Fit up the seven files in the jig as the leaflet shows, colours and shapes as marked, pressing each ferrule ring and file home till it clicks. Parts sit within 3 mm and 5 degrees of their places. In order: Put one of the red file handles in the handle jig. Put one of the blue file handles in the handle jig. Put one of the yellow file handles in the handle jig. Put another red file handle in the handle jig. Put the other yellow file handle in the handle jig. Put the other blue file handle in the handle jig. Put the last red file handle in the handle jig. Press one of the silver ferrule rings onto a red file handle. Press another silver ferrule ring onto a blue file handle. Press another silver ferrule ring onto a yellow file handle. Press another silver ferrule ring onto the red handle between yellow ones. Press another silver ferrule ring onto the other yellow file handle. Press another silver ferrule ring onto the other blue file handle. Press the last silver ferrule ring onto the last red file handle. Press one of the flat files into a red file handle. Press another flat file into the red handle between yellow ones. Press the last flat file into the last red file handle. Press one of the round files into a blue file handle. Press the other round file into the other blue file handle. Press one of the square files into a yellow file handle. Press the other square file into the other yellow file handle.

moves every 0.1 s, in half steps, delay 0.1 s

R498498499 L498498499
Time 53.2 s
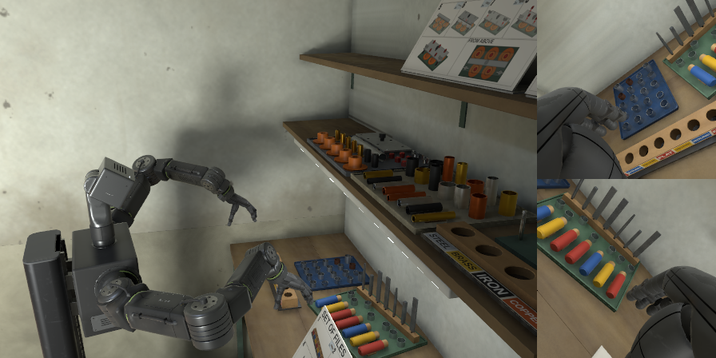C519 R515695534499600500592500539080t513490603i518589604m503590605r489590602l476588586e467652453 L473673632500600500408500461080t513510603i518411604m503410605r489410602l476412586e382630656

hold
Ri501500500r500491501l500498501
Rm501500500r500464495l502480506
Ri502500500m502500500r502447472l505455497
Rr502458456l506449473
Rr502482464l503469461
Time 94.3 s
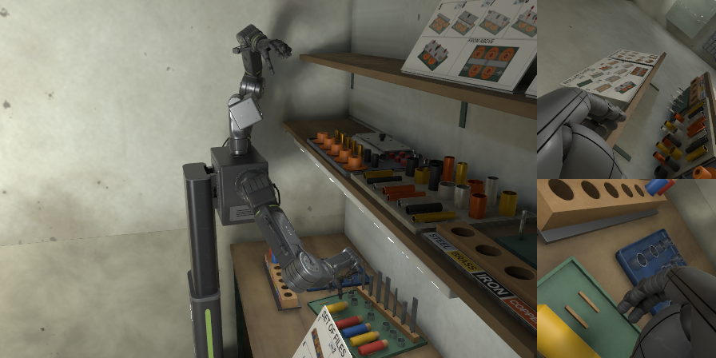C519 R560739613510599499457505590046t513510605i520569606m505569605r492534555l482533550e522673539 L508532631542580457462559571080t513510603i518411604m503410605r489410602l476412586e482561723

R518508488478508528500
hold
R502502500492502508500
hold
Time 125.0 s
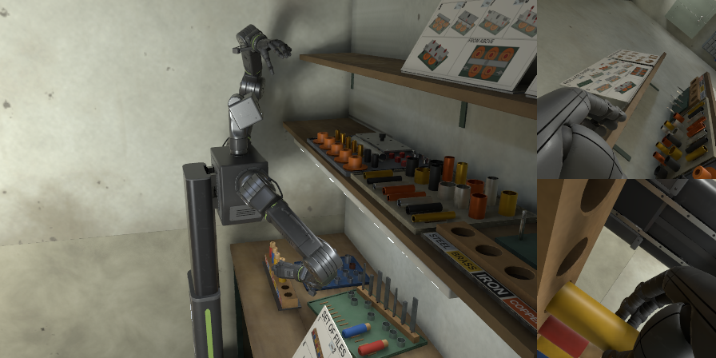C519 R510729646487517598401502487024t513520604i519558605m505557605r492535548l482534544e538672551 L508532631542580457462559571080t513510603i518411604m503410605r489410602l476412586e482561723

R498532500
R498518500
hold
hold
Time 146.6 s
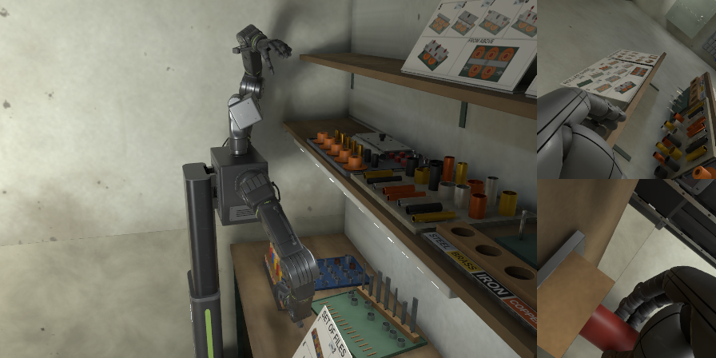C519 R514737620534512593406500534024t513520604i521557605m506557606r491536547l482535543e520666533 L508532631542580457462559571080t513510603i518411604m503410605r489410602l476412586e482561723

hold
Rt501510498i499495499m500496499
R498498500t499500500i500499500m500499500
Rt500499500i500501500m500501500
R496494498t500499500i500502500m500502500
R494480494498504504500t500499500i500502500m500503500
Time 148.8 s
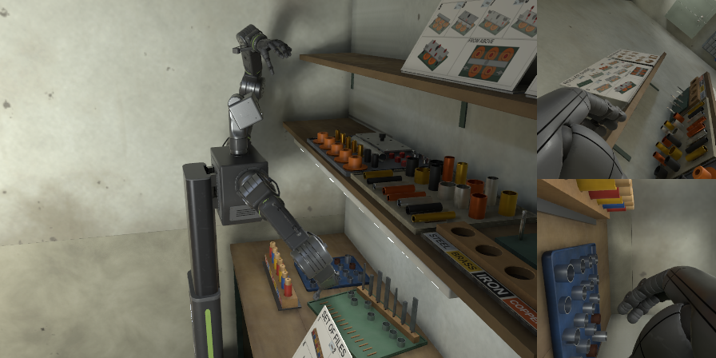C519 R555731628551567554450472582045t513510605i520568606m506568606r492534555l481534549e528657533 L508532631542580457462559571080t513510603i518411604m503410605r489410602l476412586e482561723

R552516514478534528500
R550516514478534528500
R546516512476534528500
R544518512476532528500
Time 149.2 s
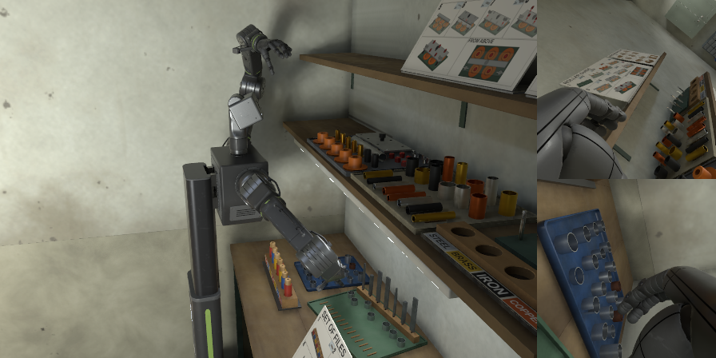C519 R564734630547581535471476593045t513510605i520568606m506568606r492534555l481534549e533659537 L508532631542580457462559571080t513510603i518411604m503410605r489410602l476412586e482561723

R542518510476532528500
R538518510478532528500
R532518510480532526500
R526518508482530524500
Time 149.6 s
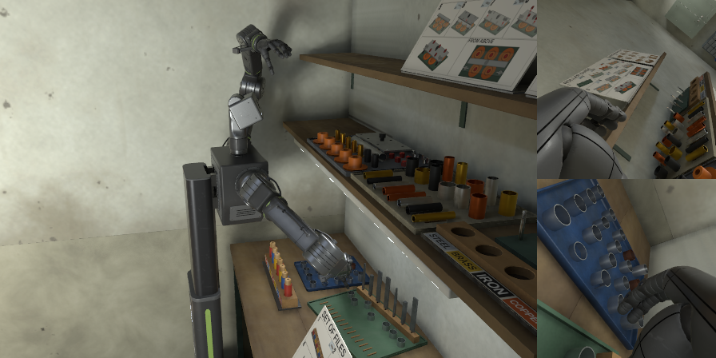C519 R571738631537592516492486599045t513510605i520568606m506568606r492534555l481534549e538660542 L508532631542580457462559571080t513510603i518411604m503410605r489410602l476412586e482561723

R518516506484524522500
R510510504490516514500
hold
hold
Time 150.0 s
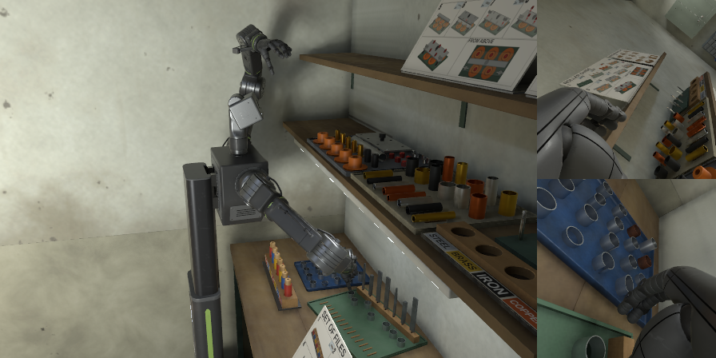C519 R574741632527596504507494600045t513510605i520568606m506568606r492534555l481534549e541662546 L508532631542580457462559571080t513510603i518411604m503410605r489410602l476412586e482561723

hold
hold
R502518498t500505500i500495500m499494500l501499501
R506538496
R508550496i500495500m500494500
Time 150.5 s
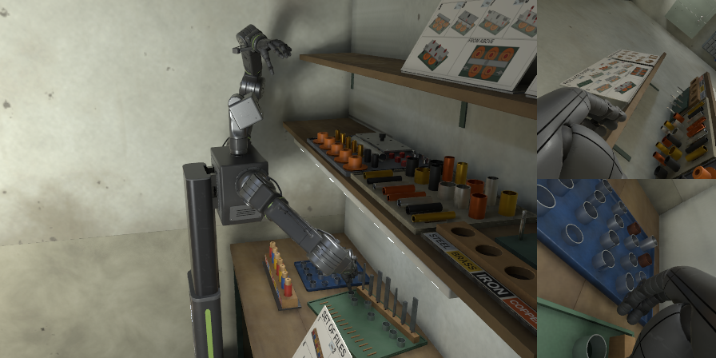C519 R575742631527596503507494600040t513512605i520566606m505565606r492534555l482533550e541663547 L508532631542580457462559571080t513510603i518411604m503410605r489410602l476412586e482561723

R506546498t500504500i500494500m500494500
R502534500t500504500i500494500m500494500
R502520500t500504500i500494500m500493500
R500510502t500505500i500493500m500493500
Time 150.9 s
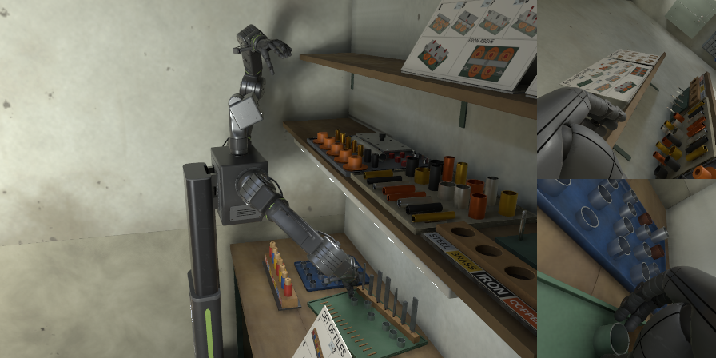C519 R576749631527596503507494600029t513517605i520560606m505558606r492534555l482533550e541666550 L508532631542580457462559571080t513510603i518411604m503410605r489410602l476412586e482561723

Rt500505499i500493499m500493499
Rt500500499i500493500m500498499
Rt500504499i500498499m500497498
Rt501510498i500498499m500496498r500500499l500500499
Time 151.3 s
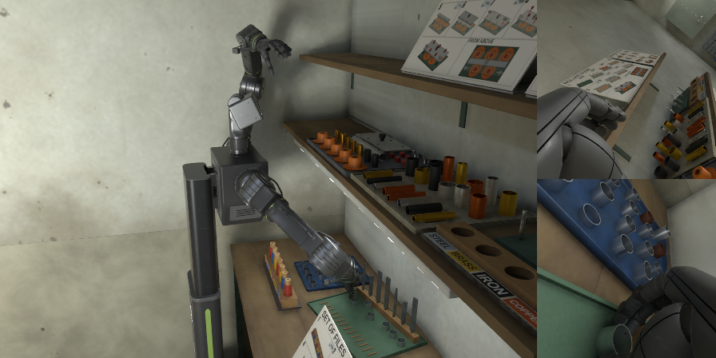C519 R576750631527596504507494600023t513517604i520552606m505553606r492534555l482533550e541666550 L508532631542580457462559571080t513510603i518411604m503410605r489410602l476412586e482561723

Rt501514498i499497499m500495499r500500497l500500498
R492486506498500500500t501512498i499496499l501500498
R482466514496496500500m500494498l501500498
R460450534492492502500i499495498r500500498l501500498
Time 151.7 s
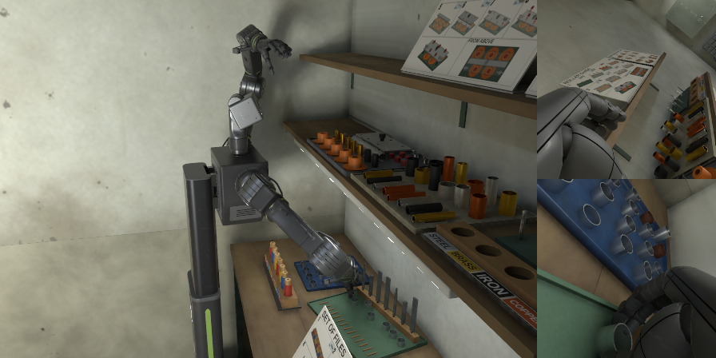C519 R576750631527596503507495600021t513520604i520553606m505554606r492534553l482533548e541666550 L508532631542580457462559571080t513510603i518411604m503410605r489410602l476412586e482561723

R434444556488486504500r500500498l500500498
R412444576486482506500
R402446584486478506500t501510498r500500498l500500498
R398450588488476506500
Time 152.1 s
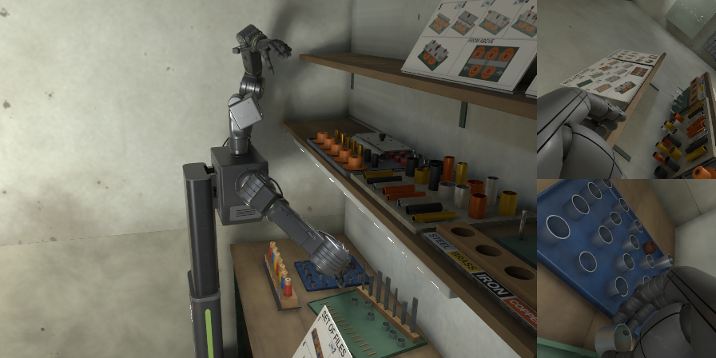C519 R565741640525597499499501600021t513520605i520553605m506553606r492534551l482533546e542666551 L508532631542580457462559571080t513510603i518411604m503410605r489410602l476412586e482561723

R396454588492474506500
R396458588494474504500r500501498l500501498
R396460588498474504500
R396462590502472502500
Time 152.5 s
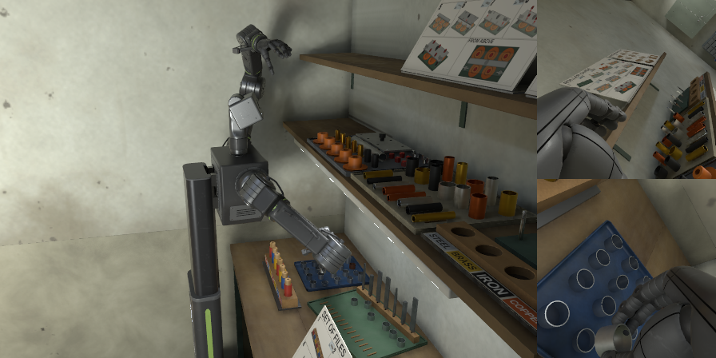C519 R548733655522597497485506599021t513519605i520553605m506553606r492534549l482534544e546670560 L508532631542580457462559571080t513510603i518411604m503410605r489410602l476412586e482561723

R394464590504472502500
R394466590506472500500r500501499l500501500
R394468590508472500500
R394468590510470500500
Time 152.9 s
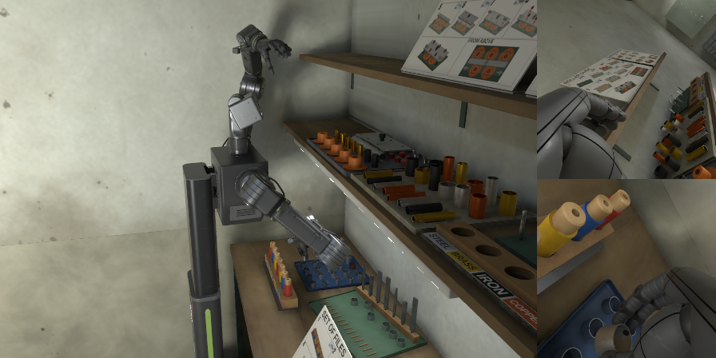C519 R531728670522598502469504595021t513519605i520553605m506553606r492535548l482534543e549675574 L508532631542580457462559571080t513510603i518411604m503410605r489410602l476412586e482561723

R394470590512470500500
R394472588512470500500
R396474588512470500500
R402482582510470500500
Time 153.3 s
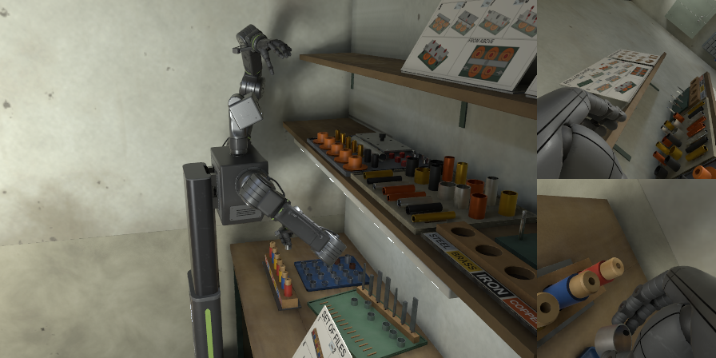C519 R514723685521597512454499589021t513519605i520553605m506553606r492535547l482535543e548680591 L508532632542580457462559571080t513510603i518411604m503410605r489410602l476412586e482561723

R414490572510474500500
R436498552508480500500
R462500530
hold
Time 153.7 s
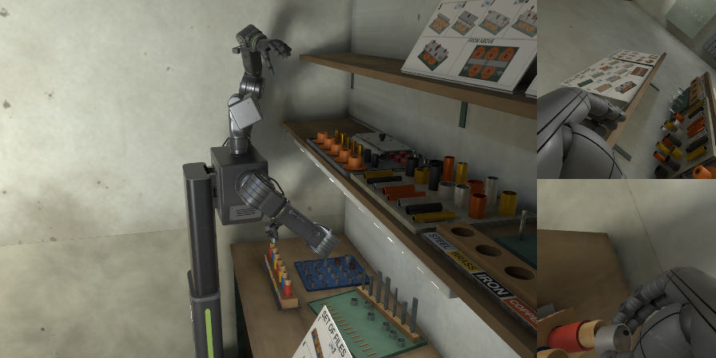C519 R501721697519596519441495581021t513519605i520553605m506553606r492535547l482535543e544683606 L508532632542580457462559571080t513510603i518411604m503410605r489410602l476412586e482561723

hold
hold
hold
hold
hold
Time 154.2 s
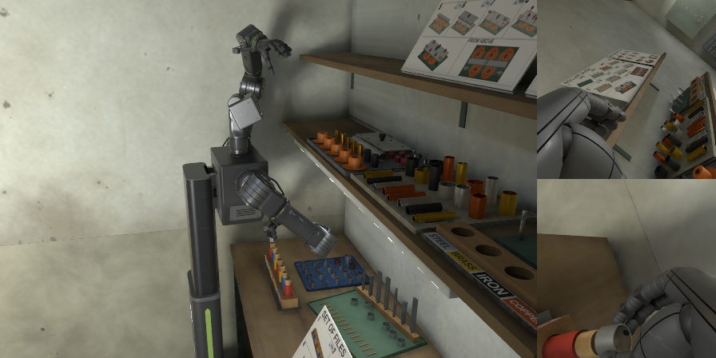C519 R500722698518596520441494580021t513519605i520553605m506553606r492535547l482535543e543683607 L508532632542580457462559571080t513510603i518411604m503410605r489410602l476412586e482561723

R498500496
hold
R500500496
hold
hold
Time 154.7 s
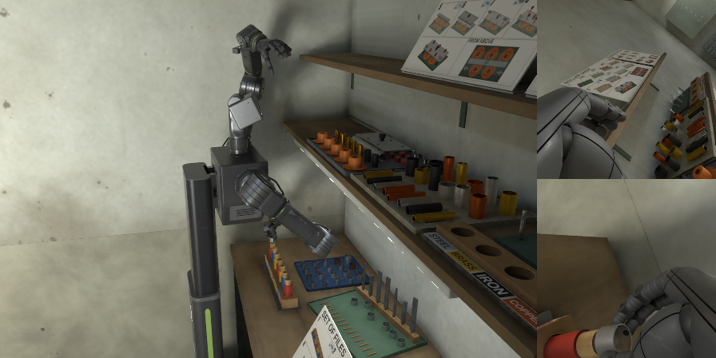C519 R500722698518596520441494580021t513519605i520553605m506553606r492535547l482535543e543683607 L508532632542580457462559571080t513510603i518411604m503410605r489410602l476412586e482561723

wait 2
R496506500502500494500
R494514502504500488500
R492524502
R494530500
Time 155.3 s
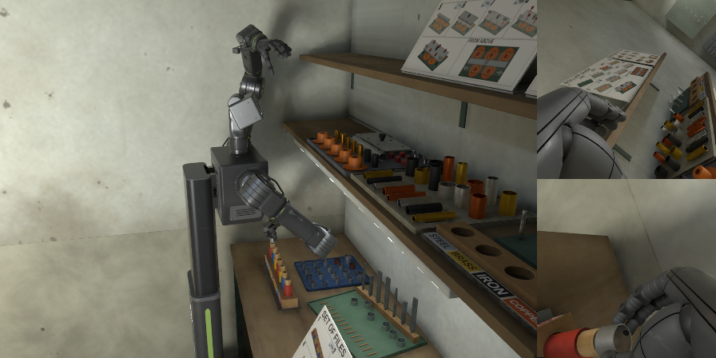C519 R500723698521596521440495580021t513519605i520553605m506553606r492535547l482535543e543684607 L508532632542580457462559571080t513510603i518411604m503410605r489410602l476412586e482561723

R496532498
R498530498i500496499r499501499
R500520498
hold
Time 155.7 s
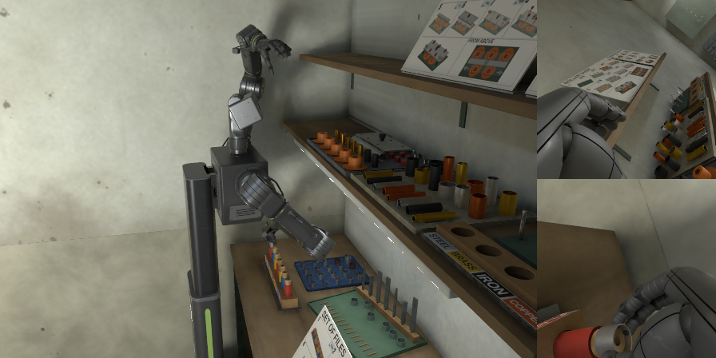C519 R499728698523595522440496580021t513519605i520553605m506553606r492536547l482535543e541686607 L508532632542580457462559571080t513510603i518411604m503410605r489410602l476412586e482561723

Rt500509498i499497499
Rt500510498
hold
Rt501511498
Rt503522494i499491498m499489495r500499501
R500504500t505536484i498484494m499482490r500499502l500500501
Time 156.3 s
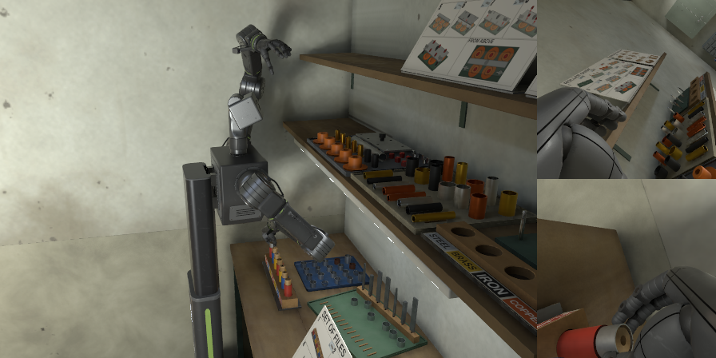C519 R499729698523595522440496580021t512519605i520553605m506553606r491536547l482535543e540686606 L508532632542580457462559571080t513510603i518411604m503410605r489410602l476412586e482561723

R500506500t507545475i497478491m498477487r500500501
R500508500i496479490m497476486e504496504
R500512498r500501499l500500499
R500516500
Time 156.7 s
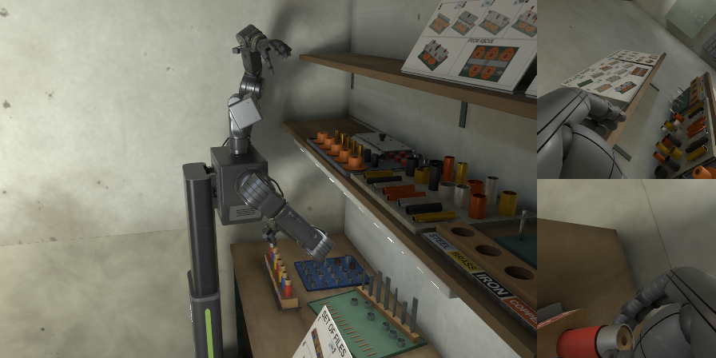C519 R499729698523595522440496580018t512521604i519552605m506553605r491536548l481535544e540686607 L508532632542580457462559571080t513510603i518411604m503410605r489410602l476412586e482561723

R500522500i495483492
R500526502
R502528502
R502526504
